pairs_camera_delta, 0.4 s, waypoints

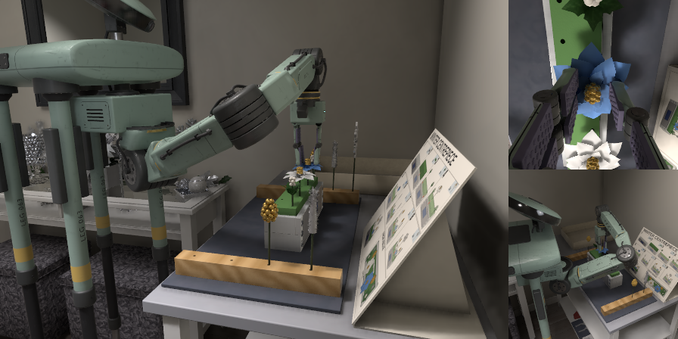R 144 -32 1037, 3 98 20, 95 4 -32, 31. Base. Camera 383, -3 -97 -22

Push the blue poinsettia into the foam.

position x=+0 y=-4 z=-1 rotation rx=-0.1 ry=-0.1 rz=+0.1 grip=+3 | base forward=+0 left=+0 turn_left=+0.0
